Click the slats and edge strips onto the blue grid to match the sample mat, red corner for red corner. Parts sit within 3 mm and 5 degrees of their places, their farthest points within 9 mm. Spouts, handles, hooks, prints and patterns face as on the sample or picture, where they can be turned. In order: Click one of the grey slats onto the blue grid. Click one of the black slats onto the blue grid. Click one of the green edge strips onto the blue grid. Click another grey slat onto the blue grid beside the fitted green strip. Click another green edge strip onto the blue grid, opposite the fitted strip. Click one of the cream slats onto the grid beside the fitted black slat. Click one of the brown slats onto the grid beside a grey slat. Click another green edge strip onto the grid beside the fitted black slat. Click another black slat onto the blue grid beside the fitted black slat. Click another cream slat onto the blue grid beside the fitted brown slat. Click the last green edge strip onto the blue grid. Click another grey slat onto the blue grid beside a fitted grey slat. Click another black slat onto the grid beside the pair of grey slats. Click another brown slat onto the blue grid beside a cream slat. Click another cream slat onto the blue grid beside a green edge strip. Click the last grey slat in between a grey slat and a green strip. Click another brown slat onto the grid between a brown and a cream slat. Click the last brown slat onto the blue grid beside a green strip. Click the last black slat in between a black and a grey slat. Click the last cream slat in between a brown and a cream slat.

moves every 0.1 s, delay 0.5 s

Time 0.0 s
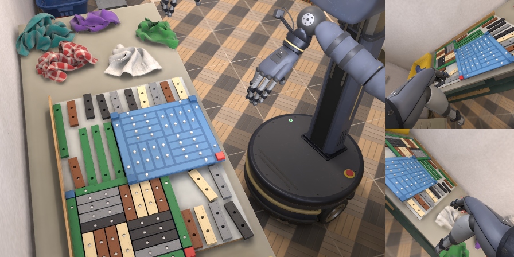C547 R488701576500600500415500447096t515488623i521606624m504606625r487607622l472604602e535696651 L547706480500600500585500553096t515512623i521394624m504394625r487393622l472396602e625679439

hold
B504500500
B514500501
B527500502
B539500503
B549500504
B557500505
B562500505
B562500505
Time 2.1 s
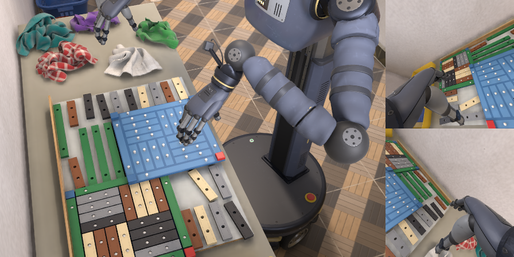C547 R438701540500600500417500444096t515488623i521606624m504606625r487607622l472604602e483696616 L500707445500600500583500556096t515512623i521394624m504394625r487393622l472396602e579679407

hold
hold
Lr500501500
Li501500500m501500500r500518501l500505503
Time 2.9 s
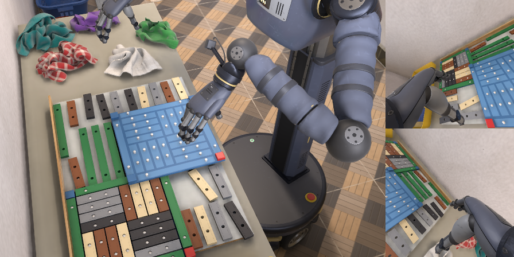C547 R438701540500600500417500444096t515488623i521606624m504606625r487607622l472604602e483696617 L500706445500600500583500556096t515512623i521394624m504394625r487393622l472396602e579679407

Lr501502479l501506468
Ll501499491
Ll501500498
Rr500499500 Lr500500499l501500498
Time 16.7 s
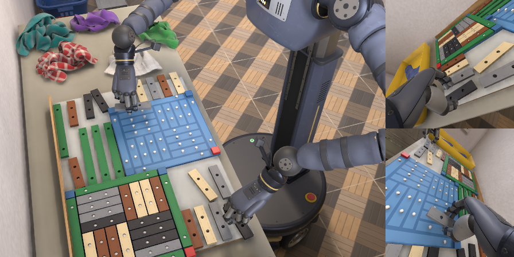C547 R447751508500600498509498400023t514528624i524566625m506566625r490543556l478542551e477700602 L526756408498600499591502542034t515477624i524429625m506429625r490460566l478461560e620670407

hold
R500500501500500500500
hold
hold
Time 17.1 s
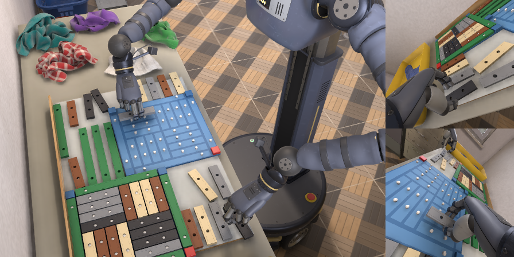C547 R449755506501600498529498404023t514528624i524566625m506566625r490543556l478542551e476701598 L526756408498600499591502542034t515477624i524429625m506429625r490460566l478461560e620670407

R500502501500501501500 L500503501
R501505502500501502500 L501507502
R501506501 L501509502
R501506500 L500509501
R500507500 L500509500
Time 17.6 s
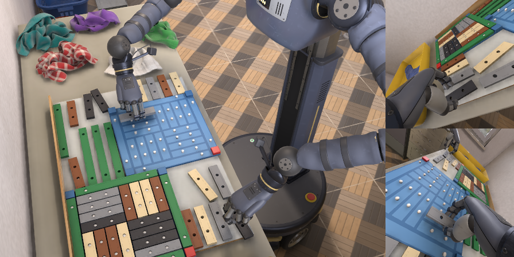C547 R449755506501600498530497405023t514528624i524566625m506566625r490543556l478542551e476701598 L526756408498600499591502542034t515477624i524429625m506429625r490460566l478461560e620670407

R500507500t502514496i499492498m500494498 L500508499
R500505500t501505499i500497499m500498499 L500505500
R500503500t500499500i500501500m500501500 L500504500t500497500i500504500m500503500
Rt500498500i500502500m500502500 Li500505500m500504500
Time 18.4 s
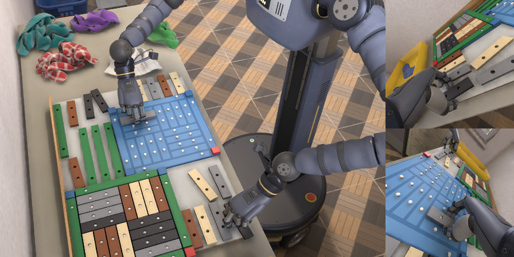C547 R449760506499600498529498404025t515527624i524566625m506567625r490543556l478542551e477702598 L527762408498600499591502542033t516477624i524429625m506429625r490460566l478461560e619674408

R496495512508500502500m500501500r500498507l500499504 Lt503469489i498515495m500513494l501500497
R497503511506500501500r500499504l500499503 L501500500t503466487i498516495m500513494r500500497
R498507506r500501504l500500502 L499496499t503468488i498514496m499512495r500500497l501500497
R499511502501500500500r500500502l500500502 L499491499m499512495r500500497
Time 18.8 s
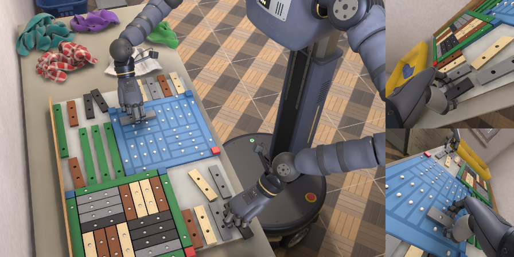C547 R449756507498600505529505404034t514523624i524571625m506572625r490542557l478541552e475701597 L526762408497600499591503542028t515476624i524433625m506434625r490460566l478461560e619674408

R499516502i499501500r500500502l501500502 L499487500m499513495r500500497l501499498
R499520503i499502501 L499485500t503472489m500513495r500500497l500500498
R498524504m500503501r500500501l501500502 L497484501t503474491i498513496m500511496l500500498
R498523505i499505503m501505502r500499501 L495484505500504499500t502477493i499512496m500510496r500499497l500500498
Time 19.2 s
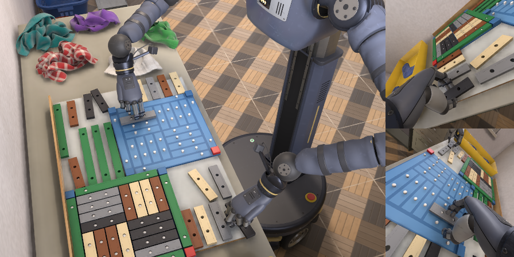C547 R448756510497599511529511405035t514522624i524572625m506572625r490541563l478539556e474699598 L527762408498600499591502542022t515473623i524436625m506436624r490460563l479461557e619674408

R497520506i500508503m501507502l500500502 L492485510500509499500t502479494i499511497l500499498
R497508507t501499500i500510504m501509503r500499501 L487488516500514500500t502481494i499510497m499509496
R496494506504501501500t501502500i500505503m500504502 L485491522500516500500t502482495i499509498m499508497r499499499l500499499e493494495
R495487501503505500500t501507499i500500501m500497500l501500500 L484495527500517500500t502484495m499507497l500499499e488498495
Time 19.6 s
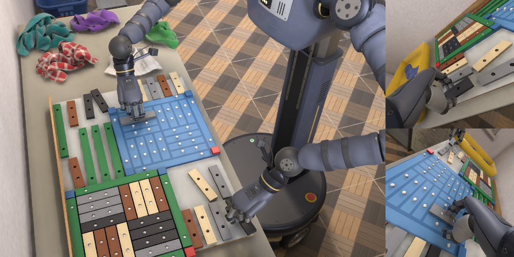C547 R448758509497600508529509405030t514522624i524566623m506567623r490541565l479539558e475700597 L527754409497600499591503541022t515472623i523435625m507435624r490460559l479461554e621670407

R493483493501510500500t502519496i499491498m499489497r500500497l501500498 L485498527500517500500t502483495r500499499e486504497
R491485488499515501500t502528492i499485496m499484495l501500497 L486500529501517500500m500508497r500499499l500499499
R489490484498518501500t499495501i500501500m500501501r500500501l500500501 L486499528501517500500t502481495i498510497m500509497r500498499
R486496483498518500500r500500502l500500502 L485500529500517500500t502479493i498511496
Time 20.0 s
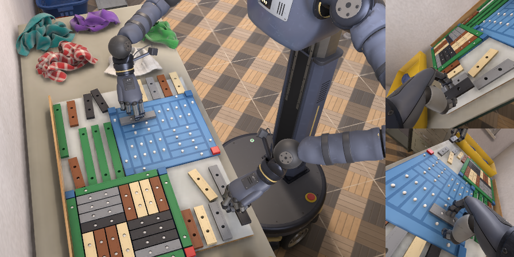C547 R448756511497599511529511405036t515522624i524572626m507574626r490540566l478539560e474699598 L523750415497600499597503525022t515473624i524435625m506435624r490459557l479460552e619668405

R484499481498518500500i501508502l500500502 L484500529500517500500t502477493i498513496m499511496
R484500480498519500500 L485500529500517500500
R484500481499519500500 L486500528500517500500
R485500481499518501500 L486500528500517500500
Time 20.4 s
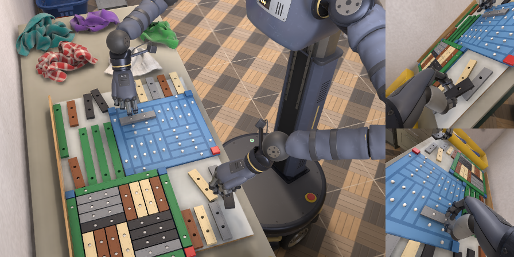C547 R444751506499599510509510401003t516543620i523561623m506560622r490540564l479539558e473699596 L517749427497600500600503499023t515473624i524435625m507435624r490458556l478458551e613670404

R485500481498518501500 L485500529501517500500t502479494i499511497m500510497
R484500481498518501500 L485500529501517500500
R484500481498519501500 L485500529500517500500t502481495i499510497m500509497
R484500480498519502500 L485500529500517500500t502482495i498509497m499508497e468501501
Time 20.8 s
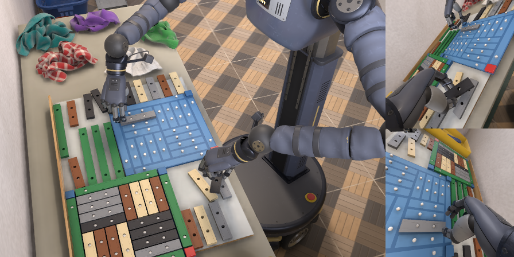C547 R436750497503600508478508403030t515524624i524569625m506569625r490540566l479539560e474702589 L510749442498600500596502471022t515473624i524436625m506436624r490457556l478458551e603673403

R485500480499518502500 L485500528500517500500t502484496i498508498m499507497e467500502
R485500481499518501500 L485500528500517500500t502486496i499507498e467501504
R485500481499519501500 L485500529500517500500t502486497m500506498e467502506
R485500481499519502500 L485500529500517500500t501487497
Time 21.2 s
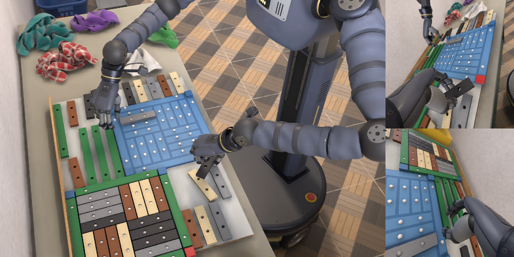C547 R430750490503600505455505411030t515524624i524569625m506569625r490540566l479539560e474704580 L504749453498600501587502450022t515473624i524436625m507436625r490457556l478458551e591675404

R485499481499518502500 L485499529501517500500
R485501481499518502500 L486501528501517500500
R485503481499518502500 L485504528500517501500i499506498
R487507482499518502500 L486508525500517501500
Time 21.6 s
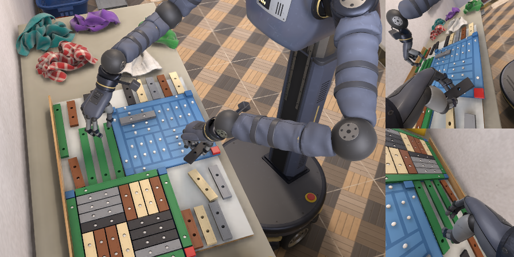C547 R422751480502600502429503429030t515524624i524569625m506569625r490540566l479539560e476705569 L497750467499600502569502427023t515474624i524436625m506436625r490457556l478458551e577675405

R489510485499518502500 L489511522500516500500
R492511489500515502500 L492511516500513500500
R495508493500511502500 L495508511500510500500
R498505496500506502500 L498504506500506501500t501485496i499507498
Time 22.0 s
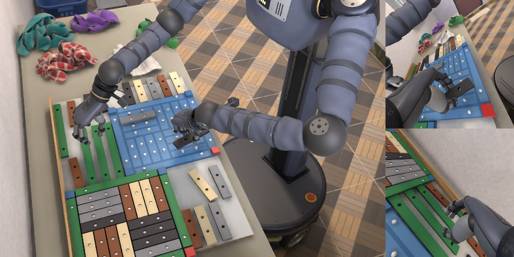C547 R416751473501600500415501448030t515524624i524569625m506569625r490540566l479539560e477704556 L491750478499600502550503414023t515474624i524436625m506436625r490457556l478458551e563678411

hold
R500500501 L500500500500500500500
R500500501500500500500 L500500499
Lm500507497
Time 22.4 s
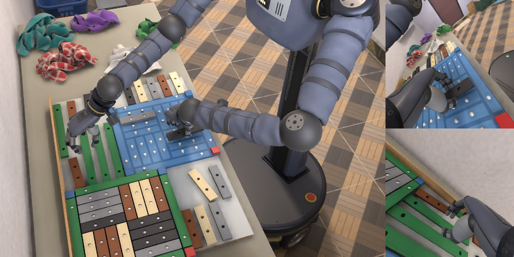C547 R412755468498600500405498468030t515524624i524569625m506569625r490540566l479539560e479702545 L488755485500600502532502405023t515474624i524436625m506436625r490457556l478458551e554682418

R500500500 Lt502485496
hold
R500502500 L500500501t502484496i499508498m499507497
R500508500499500500500 L499501501499501501500
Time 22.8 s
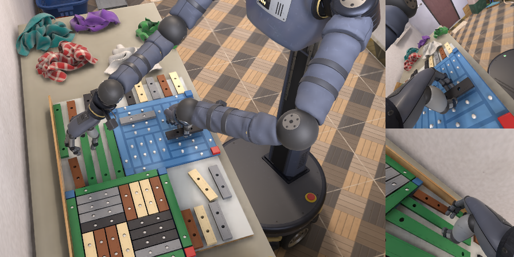C547 R412756467497600500405497470030t515524624i524569625m506569625r490540566l479539560e479702544 L488755486499600503530503405023t515474624i524436625m506436625r490457556l478458551e554682418

R499512500 L498503501
R500512501 L499504501
R500509500 L500504501
R500506500 L500505500
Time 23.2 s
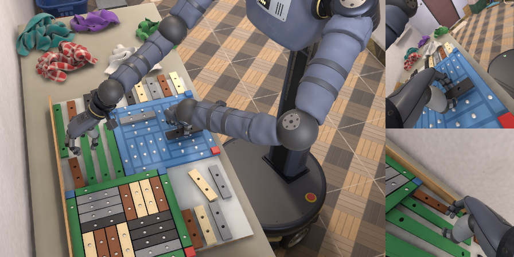C547 R412756467497600500405497470030t515524624i524569625m506569625r490540566l479539560e479701544 L488755485499600503530503405023t516474624i524436625m507436625r490457556l478458551e554682418

R500503500t500504500i500495500m500495500 L500506500
R500502500 L500506501e498500502
R501502500i500495500m500495500 L500505501t500492498i499504499m500503499
R500502500t501504500i500497500 L500504500t501500500i500501500m500500501
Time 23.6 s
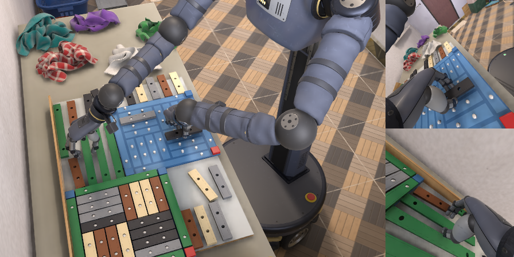C547 R412761468498600499405497470030t515524624i524569625m506569625r490540566l479539560e480702543 L487757486498600502529502404023t516474624i524436625m506436625r490457556l478458551e553683419

Rt501505500 L500504500t500502500i500498500m500499500
Rt501501500 Lt500503500i500497500m500497500
R500501500t502513497i499494498m500494498r500500499l500500499 L500497499498500499500t500503500i500496500m500496499
R500499500t503524492i498488496m500488495r500500497l501500497 L500489498495500498500t500505500i500494500m500494500r500501502l500501501
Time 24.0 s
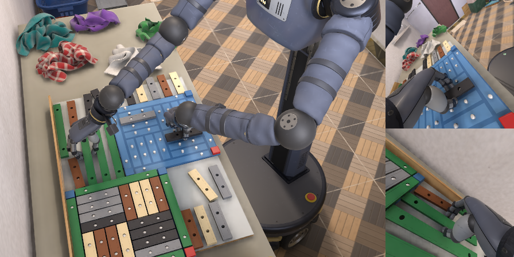C547 R412761467497600499405497470024t514526624i524564626m506564625r490540566l479539560e480701542 L487759486498600502529502404023t516474624i524436625m506436625r490457556l478458551e553683420

R500493500t503527490i498487495m499488494 L501486495492500497500t500503500r500503503l501503503
R500485500t503525492i498487496m499488495r500500497 L504491488491500496500t500501500r500501505l501502505
R502480500500499500500t502522493i498488496r500500497l501500497 L505499487493500497500r500501503
R505480500500496500500t502521493m500489496 L504505491t500499500m500499500r500500502l500500502
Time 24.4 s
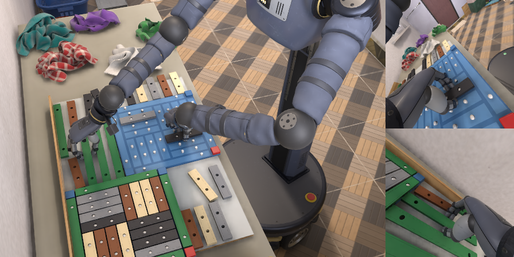C547 R412761467498600499405497470021t515527624i524563625m506563625r490540565l479539559e480701542 L487759486499600500529500404030t515477624i524432625m506432625r490457556l478458551e553683420

R509482499500493500500t502519494i499490497m500491496r500500497 L501509496r500499504l500499503
R512483499500492500500t502517495i499491497m500492497r500501497l500500498 L501512498r500499504
R515488498500491499500t501514496i499493498m499493497l500500498 L501516498
R516495498500490499500t501513497m499494498r500501498l500501498 L501519497498500499500r500501501l500500501
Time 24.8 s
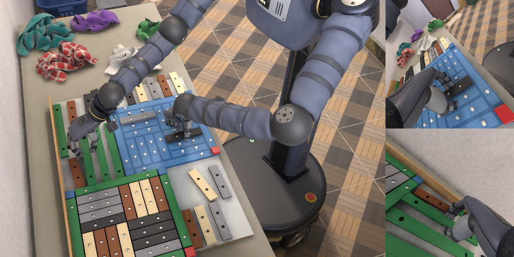C547 R412756467498600499405497470019t515528624i523562625m506562625r490540562l479539556e480702544 L488756481503599489529489405036t515479624i524428625m506429625r490459560l479461555e550678418

R516500497500490500500t501511497i499494498r500501498 L502520496i500496502m501497502r500501501
R514502497500490500500m500495498l500501499 Li500494503l500501501
R510501497500491500500l500501499 L502512493i500492503m501494503r500501501
R507502497501492499500t501513497m500494498r499501499 L502500493i500490504m501492503r500501501e498493497
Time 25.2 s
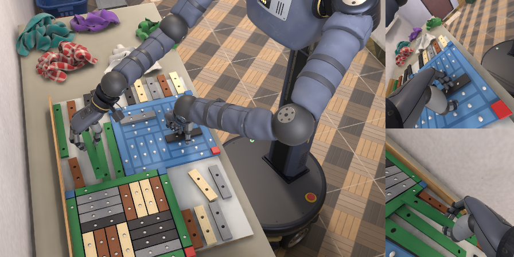C547 R417749467498600498409497459020t515528624i524562625m506562625r490540559l479539553e480704549 L488757482503600490529490405033t515479624i524431624m506430624r490458564l478460558e551679419

R503502498501495499500t501516496i499493498m500493497l500501499 L502495495i500491503l501500501
Ri499492498r499501499 L501496498i500493501m500496501
Rr500501499 Li500497500m500501500
R501498501 Li500503499m499503499
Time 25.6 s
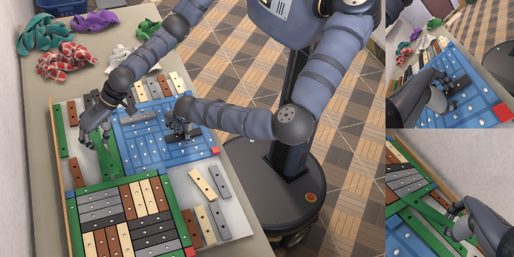C547 R424749466497600498416496446020t514527624i524562625m506562625r490541557l479540552e481706553 L488757482503600491529490405032t515479624i524432624m506431624r490459565l478461559e551679419

Li500505499
R502501500500498500500t501513496i499494498 L501496497500498500500
R506501499500494500500t501512497m499494498e497500507 L503489491501493500500
R512500498499490500500 L506486484501488501500
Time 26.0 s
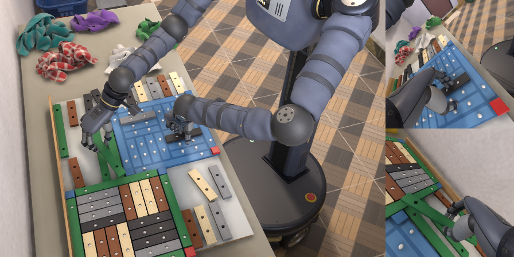C547 R425749466498600499418498442020t514528624i524562625m507562625r490542556l478541551e480706553 L489756480504599488529488405040t515479624i524423627m507425626r490460566l479461560e550677418

R517499498499487500500t501513497 L508488478501484501500
R521499498500486500500 L510492473501482500500
R523500497500485500500 L511497469501481500500
R524501497500485500500 L512500468501481501500
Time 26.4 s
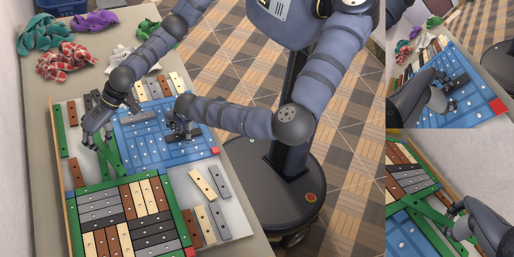C547 R426749466498600499421498439020t514527624i524562625m506562625r490543556l478541551e480706555 L489754479504599489533488406036t515479624i524427626m506427625r490460566l479461560e552676416

R524500497500485499500 L512500468501481501500e531494487
R524499497499485499500 L512500468501481501500e530493489
R524499497499485500500 L512500467501482501500
R524500498500485500500 L512500467501482501500
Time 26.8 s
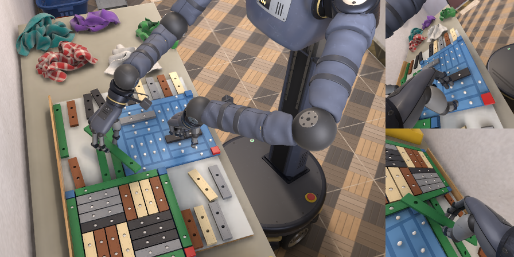C547 R435749464498600498435497424020t514527624i524562625m506562625r490543556l478541551e480708559 L493750467506599492556490418036t515479624i524427626m506427625r490460566l479461560e564673409

R524500497500485500500 L512500468501482501500
R524500497500486500500 L512500468500481501500
R524500497500485499500 L512500468500481502500
R524500498500485499500 L512501468500482502500
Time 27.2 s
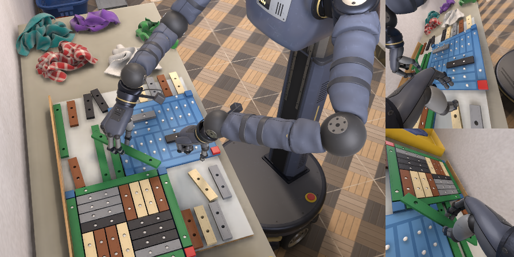C547 R445749463499600497453497412020t514527624i524562625m506562625r490543556l478541551e480708562 L498750453506600495577492437036t515479624i524427626m506427625r490460566l479461560e577670404

R524499497500485500500 L511500468500482501500
R524500497500486500500 L512500468500481501500
R523500497500486499500 L512500468500481501500
R523500497500485499500 L512500468500482502500
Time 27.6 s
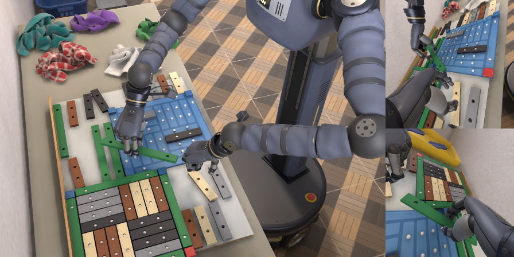C547 R457749461500600497477497403020t514527624i524562625m506562625r490543556l478541551e479708564 L504750438505600498593495464036t515479624i524427626m506427625r490460566l479461560e590669402

R523502497499485500500 L512501468500482502500
R522506497499485500500 L512505470500482501500
R521510498500485499500 L510510473500481501500
R516511498500487499500 L508512478499483501500e506505503
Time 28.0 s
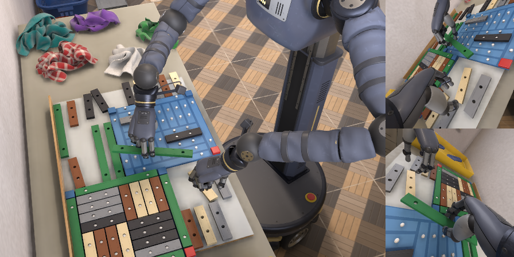C547 R466749460501600497496497400020t514527624i524562625m506562625r490543556l478541551e479708564 L508750425503600499599496488036t515479624i524427626m506427625r490460566l479461560e600669402

R511510498500490500500 L505510485499487501500
R506506499500493500500 L503506492499491501500
R502502500
L500501500
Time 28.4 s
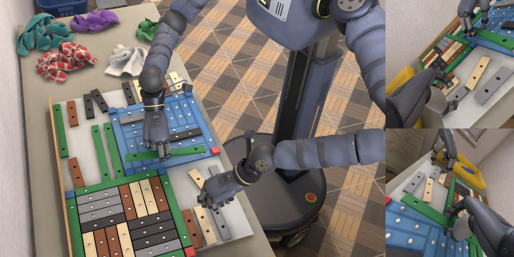C547 R475752459502600497519496402020t514527624i524562625m506562625r490543556l478541551e479707562 L513752412501600500599499516036t515479624i524427626m506427625r490460566l479461560e608669403

hold
hold
R501503501 L501507500501500500500
R502505502 L501513500
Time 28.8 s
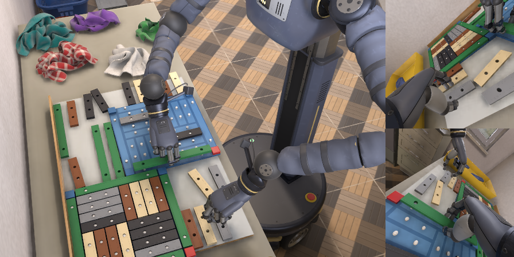C547 R479755458502600497529496404020t514527624i524562625m506562625r490543556l478541551e479707560 L514755408500600500596500529036t515479624i524427626m506428625r490460566l479461560e609671404

R501507502 L501513500
R500506501500500501500 L501508500
R501506500 L504504502
R501506500t501510498i500496499m500495498 L507502503
